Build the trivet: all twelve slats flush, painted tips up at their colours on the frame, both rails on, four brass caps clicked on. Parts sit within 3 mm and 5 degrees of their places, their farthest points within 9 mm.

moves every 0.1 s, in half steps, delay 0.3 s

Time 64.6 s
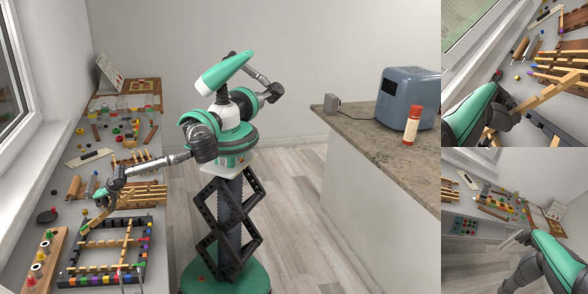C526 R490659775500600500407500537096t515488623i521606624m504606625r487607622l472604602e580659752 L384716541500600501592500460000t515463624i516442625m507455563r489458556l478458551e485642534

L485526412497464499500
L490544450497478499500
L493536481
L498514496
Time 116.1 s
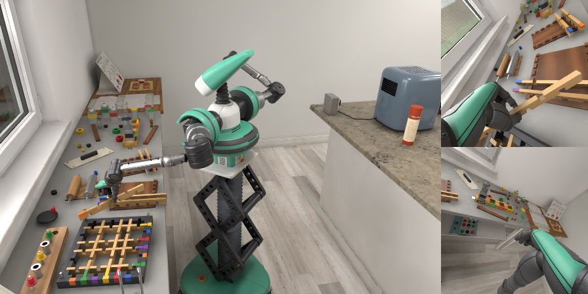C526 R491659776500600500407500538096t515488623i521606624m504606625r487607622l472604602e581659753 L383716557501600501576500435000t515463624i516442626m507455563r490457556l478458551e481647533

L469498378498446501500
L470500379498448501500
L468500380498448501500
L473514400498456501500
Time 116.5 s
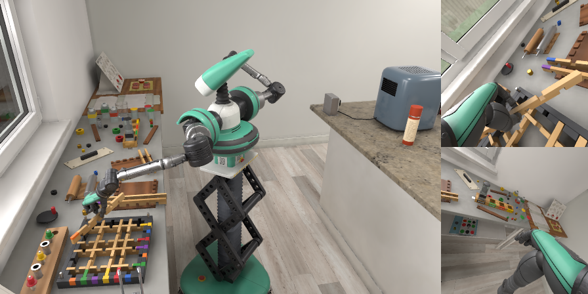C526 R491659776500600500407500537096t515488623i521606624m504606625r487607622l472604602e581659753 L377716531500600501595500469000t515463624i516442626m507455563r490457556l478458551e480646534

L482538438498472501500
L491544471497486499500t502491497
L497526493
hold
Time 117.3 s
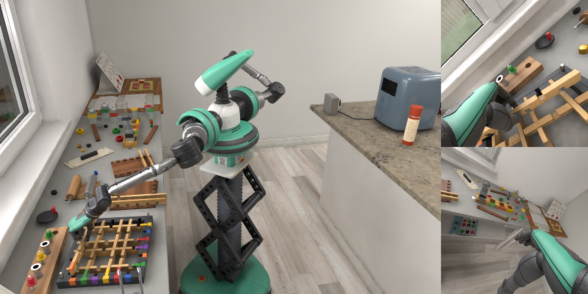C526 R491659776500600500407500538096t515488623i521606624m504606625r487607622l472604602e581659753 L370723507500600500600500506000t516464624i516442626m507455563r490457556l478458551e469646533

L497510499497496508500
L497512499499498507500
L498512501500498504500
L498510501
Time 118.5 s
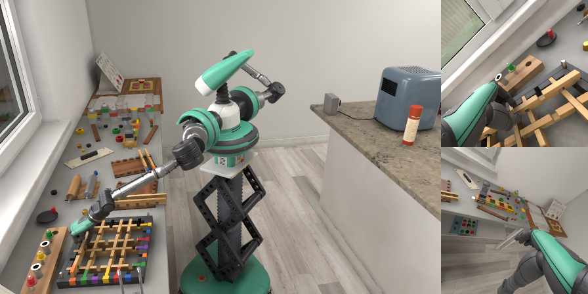C526 R491659776500600500407500537096t515488623i521606624m504606625r487607622l472604602e581659753 L370727506495600499600505508000t516464624i516442626m507455563r490457556l478458551e470648533

L500510500
L500512500
L500512500
L500510500
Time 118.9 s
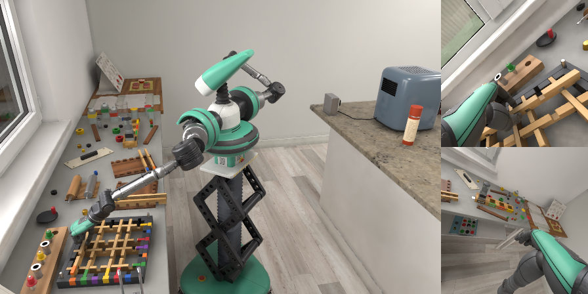C526 R491659776500600500407500537096t515488623i521606624m504606625r487607622l472604602e581659753 L370728506495600499600505508000t516464624i516442626m507455563r490457556l478458551e470648533

L500510500
L500512500
L500512500
L498510501
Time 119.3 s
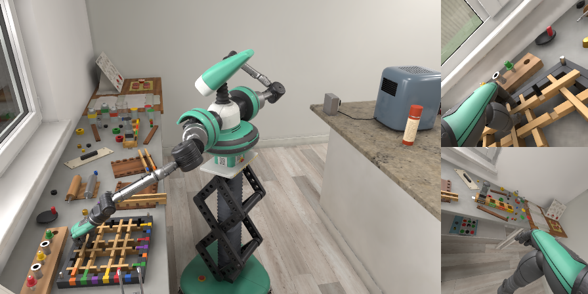C526 R491659776500600500407500538096t515488623i521606624m504606625r487607622l472604602e581659753 L370731506495600499600505508000t516464624i517442626m507455563r490457556l478458551e470650533

L500508500
hold
L500498500
hold
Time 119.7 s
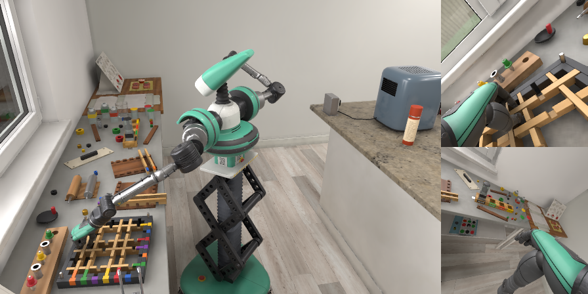C526 R491659776500600500407500537096t515488623i521606624m504606625r487607622l472604602e581659753 L370733506495600499600505508000t516464624i517443626m507455563r490457556l478458551e469651533

hold
L500500500
hold
hold
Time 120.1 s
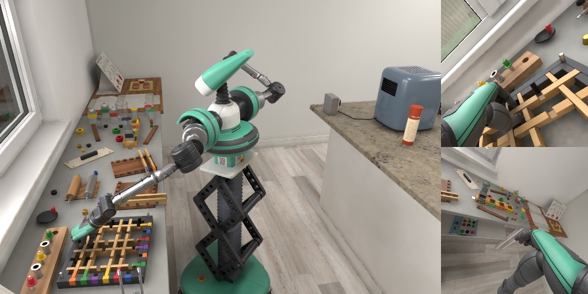C526 R491659776500600500407500538096t515488623i521606624m504606625r487607622l472604602e581659753 L370733506495600499600505508000t516464624i517443626m507455563r490457556l478458551e469651533

Lt501494498i500506498
L500498500t500499500i500501500
Lt500501500i500499500
L500496500t500501500i500498500
L500486500t500501500i500498500
L499470503t500502500i500497500
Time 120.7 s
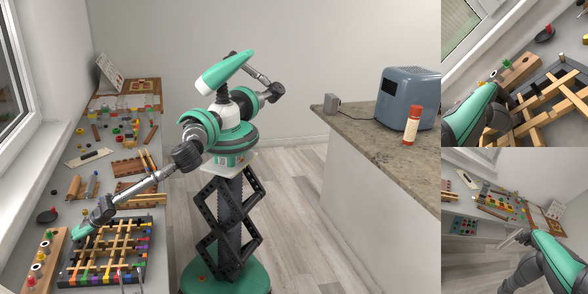C526 R491659776500600500407500538096t515488623i521606624m504606625r487607622l472604602e581659753 L370733506495600498600505508001t516465624i516443626m507455563r490457556l478458551e469651533

L500448513502502495500t500504500i499496500m500500502r500501502l500501501
L504436531502504490500t500503500m500501505r501503503l500500503
L509448571501508493500m500501504r500502506l500501504
L512472609500514496500m500501507r500501504
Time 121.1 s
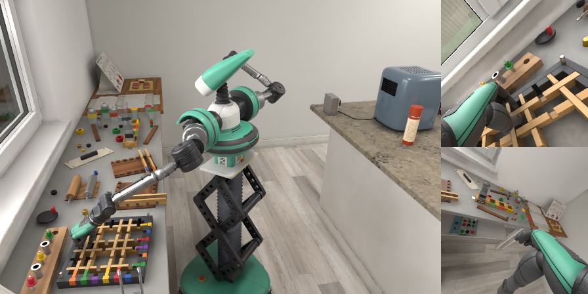C526 R491659776500600500407500538096t515488623i521606624m504606625r487607622l472604602e581659753 L370730507495600498600505508004t515467625i516440626m507455563r490457556l478458551e470649533

L515490630501518497500l501502504
L514496635502520499500m499500505r500500502
L514500633502524499500r500500502l501501503
L514500633500528500500r500500502
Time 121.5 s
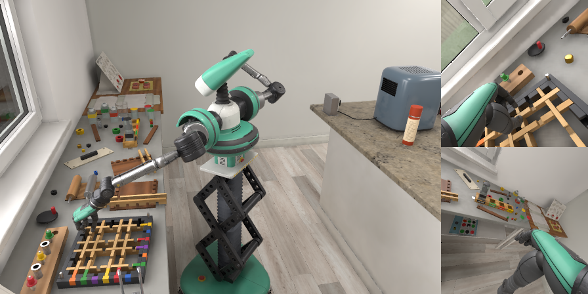C526 R491659776500600500407500538096t515488623i521606624m504606625r487607622l472604602e581659753 L372720520500600499600500502008t515470625i515437626m507457569r490460561l478459555e473639535

L515500632500532500500r500500502l500500502
L516500634502538499500m500500501r500500502l500500501
L514502635502544499500
L514502635502550499500
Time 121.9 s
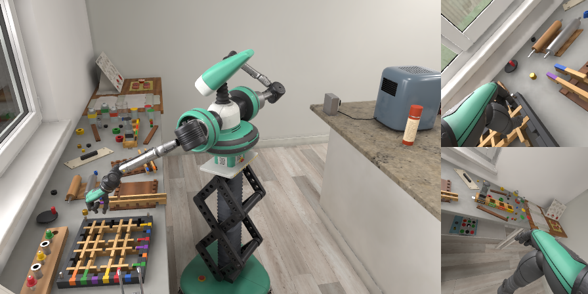C526 R491659776500600500407500538096t515488623i521606624m504606625r487607622l472604602e581659753 L375720548500600499599500485008t515470625i515437626m506457573r490460564l479461559e473630538

L516502634502556499500
L515500632502560499500
L515500632502562499500
L515500632502564499500
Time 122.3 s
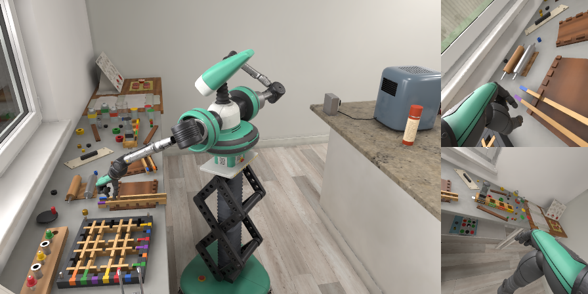C526 R491659776500600500407500537096t515488623i521606624m504606625r487607622l472604602e581659753 L379720576500600499590500456008t515470625i515437626m506457574r490460566l478461560e469631537

L514500628500566500500
L513500622500566500500
L514500615502566499500
L513500609502566499500
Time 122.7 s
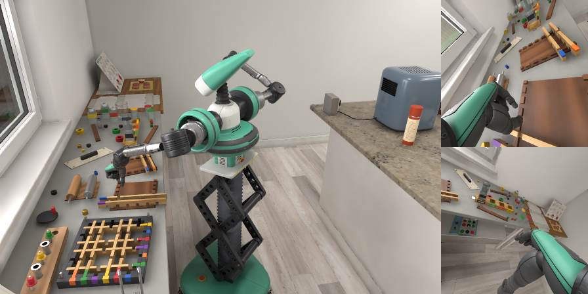C526 R491659776500600500407500537096t515488623i521606624m504606625r487607622l472604602e581659753 L383720604500600500562500421008t515470625i515437626m506457574r490460566l478461560e457639536

L513500602500566500500
L512500596500566500500
L510500592502566499500
L511500590502566499500
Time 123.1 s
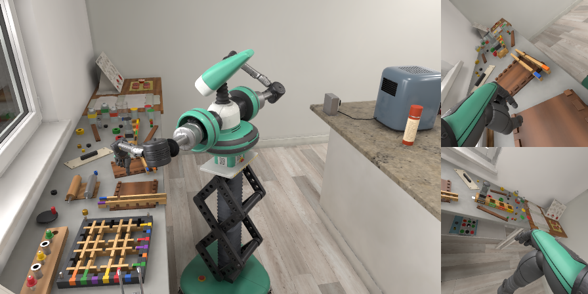C526 R491659776500600500407500538096t515488623i521606624m504606625r487607622l472604602e581659753 L386720629500600500518500402008t515470625i515437626m506457574r490460566l478461560e438651541

L511500585500566500500
L510500583500566500500
L510498582500566500500e436536608
L510500582500568500500e443526615
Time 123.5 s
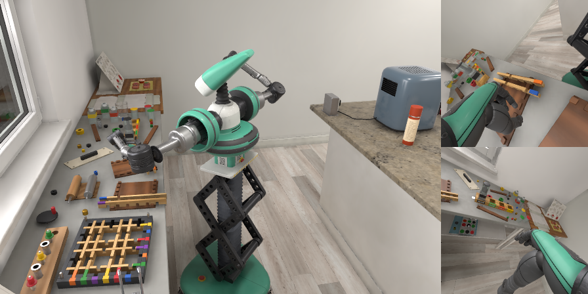C526 R491659776500600500407500538096t515488623i521606624m504606625r487607622l472604602e581659753 L388720648500600500470500405008t515470625i515437626m506457574r490460566l478461560e420664554

L510500582500568500500
L511504579500564500500
L509520562500550500500
L507536543498534501500
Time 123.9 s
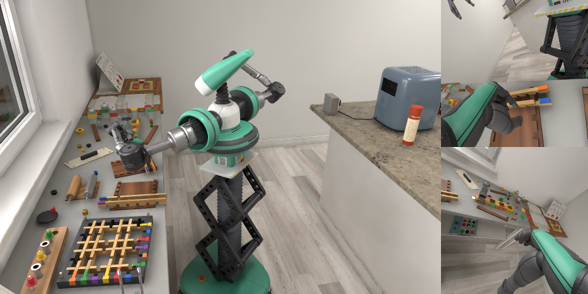C526 R491658776500600500407500538096t515488623i521606624m504606625r487607622l472604602e581659753 L390720665500600500428500430008t515470625i515437626m506457574r490460566l478461560e406672576

L503528521500518500500
L501510506501506502500
L499500498
hold
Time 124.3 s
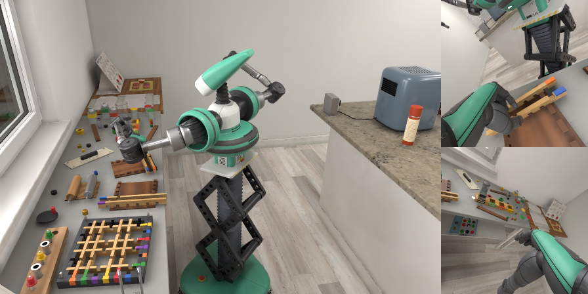C526 R491659776500600500407500538096t515488623i521606624m504606625r487607622l472604602e581659753 L392724679500600500408500462008t515470625i515437626m506457574r490460566l478461560e401677597

L502500499
L502512499500498500500
L502522499
L501524497
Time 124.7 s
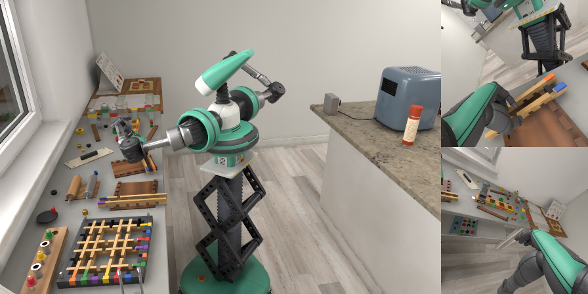C526 R491659776500600500407500537096t515488623i521606624m504606625r487607622l472604602e581659753 L392725680500600500407500464008t515470625i515437626m506457574r490460566l478461560e401677598

L500520500502498499500
L500520500
L500518500
L500512500
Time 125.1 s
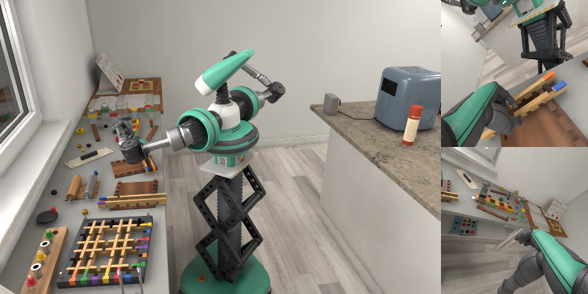C526 R491659776500600500407500538096t515488623i521606624m504606625r487607622l472604602e581659753 L393729679500600500407500463008t515470625i515437626m506457574r490460566l478461560e402678598

L500504500
hold
hold
Lt500494500i501506500
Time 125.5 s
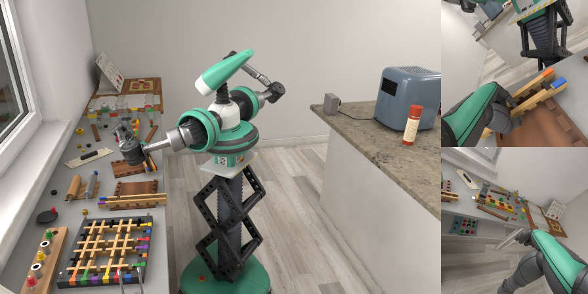C526 R491659776500600500407500538096t515488623i521606624m504606625r487607622l472604602e581659753 L393733680500600501407500463008t515470625i515437626m506457574r490460566l478461560e402680598

hold
Lt500494500i501507500
Lt500494500i500505500
Lt500496498i500505498
Lt500492496i501509496m500500497r500499498l500500498
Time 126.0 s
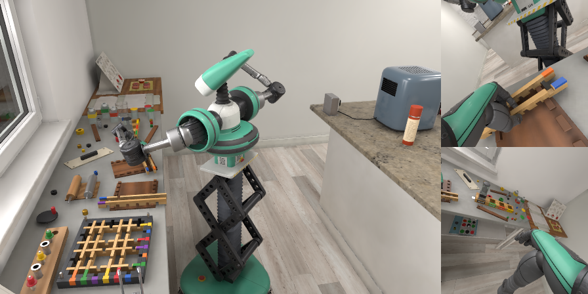C526 R491659776500600500407500538096t515488623i521606624m504606625r487607622l472604602e581659753 L393733680500600501407500463001t515465625i516441626m506457574r490460566l478461560e402680598

Lt501490496i502510496r500500497l501500497
Lt501489497i502510497m500500497r500500497
Lm500500497r500500497l501499497
Lm500500497r500500497
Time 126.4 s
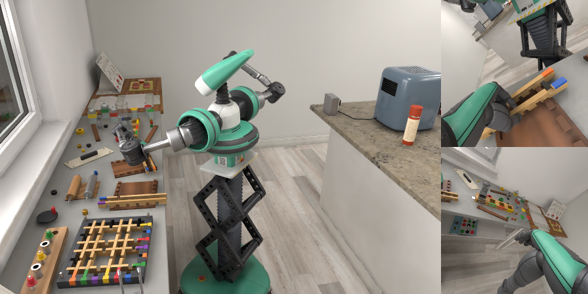C526 R491659776500600500407500538096t515488623i521606624m504606625r487607622l472604602e581659753 L393733679500600501407500463000t515465624i516443625m506457573r490460565l478461558e402680598

Lm500500497r500500497l500500498
Lm500500497r500499497l500500498
L500492500
L500478500t501491497m500500497r500499497l500499498
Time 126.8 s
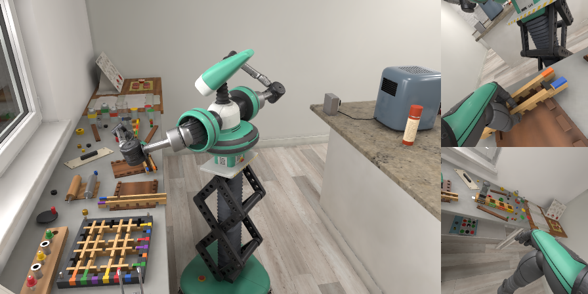C526 R491659776500600500407500538096t515488623i521606624m504606625r487607622l472604602e581659753 L393733680500600501407500462000t515464624i516443626m506457569r490460561l479460555e402680598

L500460500e494478496
L501446497m500500497r500499498l500499498
L501438473498494501500
L501440431497484499500
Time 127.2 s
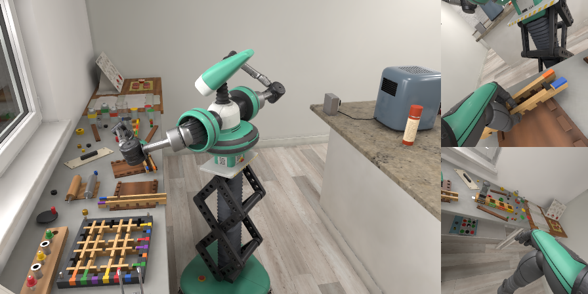C526 R491659776500600500407500538096t515488623i521606624m504606625r487607622l472604602e581659753 L392730680500600501407500462000t515464624i516443626m506456566r490459557l478460553e402679598

L500452396499476498500t501490497m500499499r499499499l500499500
L501476374502472499500
L501492365500470500500
L503500364499470498500
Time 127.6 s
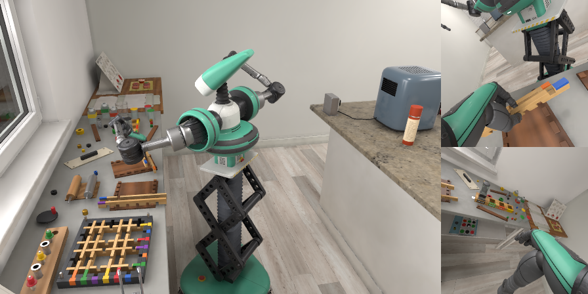C526 R491659777500600500407500537096t515488623i521606624m504606625r487607622l472604602e581659753 L392718671500600500410500456000t515464624i517443626m506456563r490458556l478459551e402674590

L502500367499468498500
L502500367499468498500
L502498367500470500500
L502498367500470500500
